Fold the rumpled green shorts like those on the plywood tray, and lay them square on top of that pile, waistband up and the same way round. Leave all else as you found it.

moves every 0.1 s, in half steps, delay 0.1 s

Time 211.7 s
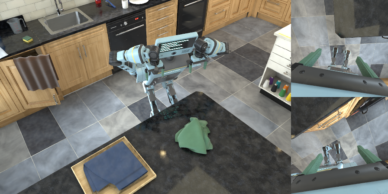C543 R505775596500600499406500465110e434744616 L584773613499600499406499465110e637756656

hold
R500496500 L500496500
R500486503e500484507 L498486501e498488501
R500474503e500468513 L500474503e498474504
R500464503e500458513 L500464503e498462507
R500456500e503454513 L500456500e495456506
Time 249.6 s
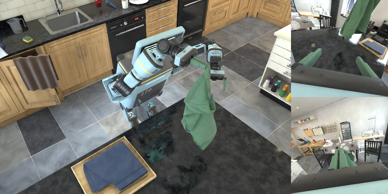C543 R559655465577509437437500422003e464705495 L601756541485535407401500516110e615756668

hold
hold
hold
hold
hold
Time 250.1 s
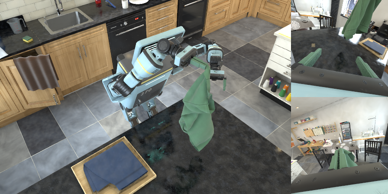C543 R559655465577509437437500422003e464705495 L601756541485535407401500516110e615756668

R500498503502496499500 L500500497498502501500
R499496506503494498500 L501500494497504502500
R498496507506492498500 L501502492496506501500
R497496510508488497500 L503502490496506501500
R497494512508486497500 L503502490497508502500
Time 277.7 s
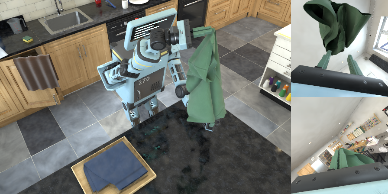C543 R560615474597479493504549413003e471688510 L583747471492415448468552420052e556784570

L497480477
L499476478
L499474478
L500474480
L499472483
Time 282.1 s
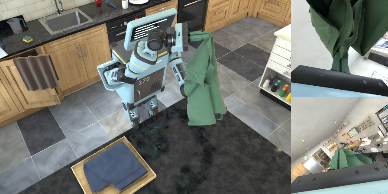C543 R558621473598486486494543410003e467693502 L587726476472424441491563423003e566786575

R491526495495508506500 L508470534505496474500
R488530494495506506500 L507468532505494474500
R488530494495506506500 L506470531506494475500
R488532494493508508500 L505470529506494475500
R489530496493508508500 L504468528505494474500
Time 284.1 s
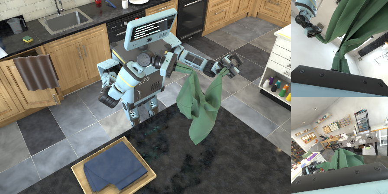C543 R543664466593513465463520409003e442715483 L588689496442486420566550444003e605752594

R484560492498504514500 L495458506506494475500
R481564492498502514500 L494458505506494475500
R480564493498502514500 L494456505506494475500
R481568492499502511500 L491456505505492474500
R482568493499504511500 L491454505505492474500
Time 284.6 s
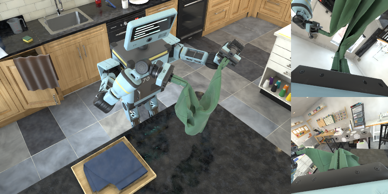C543 R539679464590522462459514410003e436721481 L587679497445502417578538450003e605738593

R481572492498504514500 L491452502506494475500
R480572493498502514500 L491452502504494476500
R480576493498502514500 L489452499504494476500
R480578490498502514500 L489450499506494475500
R480578490498504514500 L486448498505494474500
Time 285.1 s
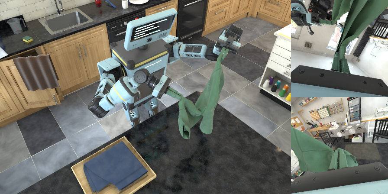C543 R534702462585533459455507411003e426730480 L584665498453521414588519456003e599715591

R478578491500504513500 L486450498505492474500
R480576493499502511500 L488452497504492476500
R481570492499502511500 L488454497504494479500
R485558494499502508500 L489462496502496483500
R489542496499502506500 L492472496501496489500
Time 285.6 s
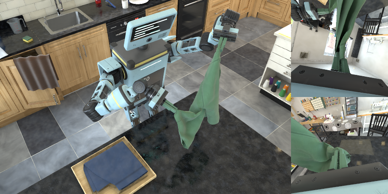C543 R529720460580541457452501412003e420736480 L580654497462533413592503461003e589699590

R493522498 L498486497502496493500
R498506501500500503500 L500494500500498497500
R501500502
hold
hold
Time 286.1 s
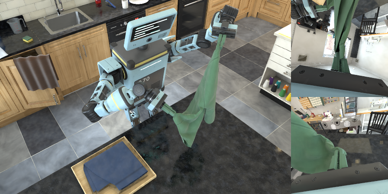C543 R528724459579543457452500412003e418738480 L580652497465536413593499463003e584693590

hold
hold
hold
hold
hold
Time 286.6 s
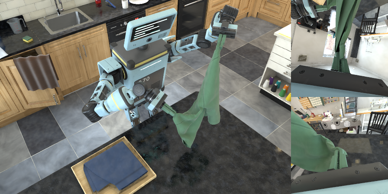C543 R528724459579543457452500412003e418738480 L580652497465535413593499463003e584693590

hold
hold
hold
hold
hold
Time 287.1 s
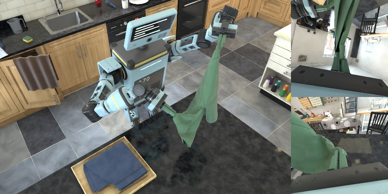C543 R528724459579543457452500412003e418738480 L580652497465535413593499463003e584693590

hold
hold
hold
hold
hold
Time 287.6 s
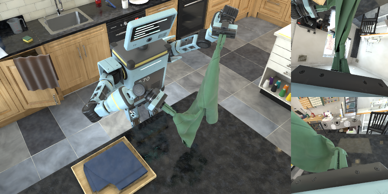C543 R528724459579543457452500412003e418738480 L580652497465535413593499463003e584693590

hold
hold
hold
hold
hold
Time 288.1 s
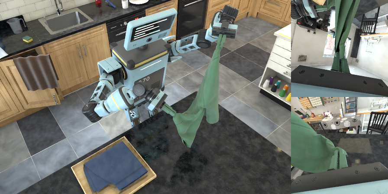C543 R528724459579543457452500412003e418738480 L580652497465535413593499463003e584693590

hold
hold
hold
hold
hold
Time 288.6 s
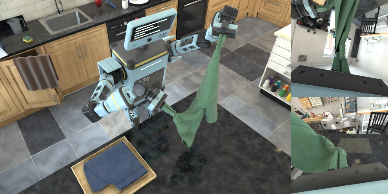C543 R528724459579543457452500412003e418738480 L580652497465535413593499463003e584693590

hold
hold
hold
hold
hold
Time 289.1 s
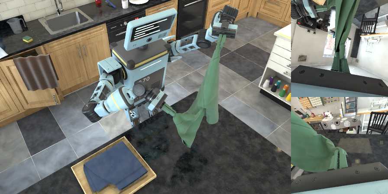C543 R528724459579543457452500412003e418738480 L580652497465535413593499463003e584693590

hold
hold
hold
Re496494501
Re490480503
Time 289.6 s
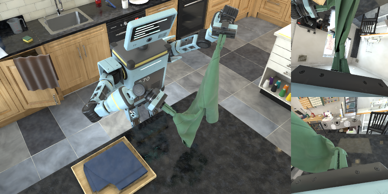C543 R528724459579543457452500412003e418738480 L580652497465535413593499463003e584693590

Re482466506
Re480460507
Re482460509
Re485460509
Re486458511
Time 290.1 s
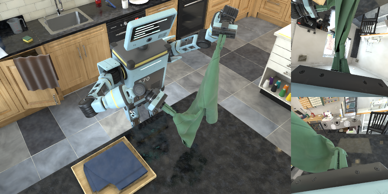C543 R528724459579543457452500412003e414730482 L580652497465535413593499463003e584693590

Re486460511
Re487460513
Re490462513
Re491460515
Re494460515
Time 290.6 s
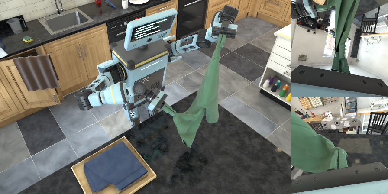C543 R528724459579543457452500412003e410719485 L579651497465535413593499463003e584693590

Re492460516
R499500498e498460517
R499500498498500501500e499458518
Re497458520
Re500458520
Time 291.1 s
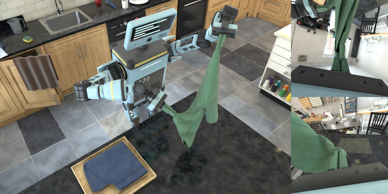C543 R528724459579543457452500412003e408706490 L580652497465535413593499463003e584693590

Re500454523
R498502501500500500540e500462520
R498506504499500498540
R496522505500498500540
R496534505500496500540e489532486
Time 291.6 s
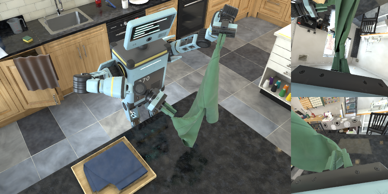C543 R528726460580543457453500412034e408700494 L580652497465535413593499463003e584693590

R495530506498492497540e486538485
R493528513498490494540
R491516517498488491500
R487520520498484491500
R487518520497482490500
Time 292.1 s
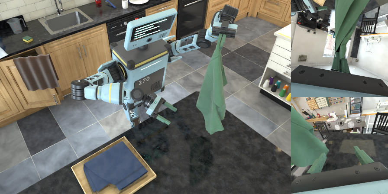C543 R526732463585538464460501408088e404707492 L579651497465535413593499463003e584693590

R486514518497482487500
R483512518497482487500
R480510520496484488500
R479508521496484488500
R477508523497482487500e469504516
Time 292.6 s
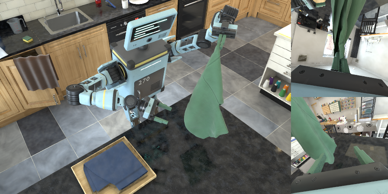C543 R521736468593527477476501403088e395716492 L580652497465535413593499463003e584693590

R477506523499482488500
R482502519498486491500
R484502512498492494500
R487498510498494494500
R489498509499494496500e486504505
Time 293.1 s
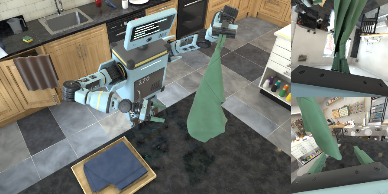C543 R516737473598517489488500401088e389713497 L580652497465535413593499463003e584693590

R489500511499492496500e484516502
R484500512499492496500e482522503
R489496509
hold
hold
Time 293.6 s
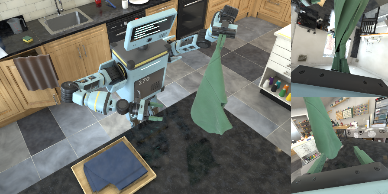C543 R513737476599515493493500400088e386716498 L579652497465535413593499463003e584693590

hold
hold
hold
hold
hold
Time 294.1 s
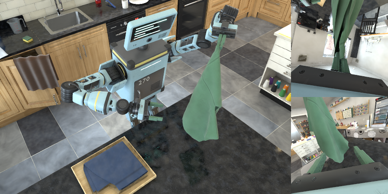C543 R514737475599515493493500400088e386716498 L580652497465535413593499463003e584693590

hold
hold
hold
hold
hold
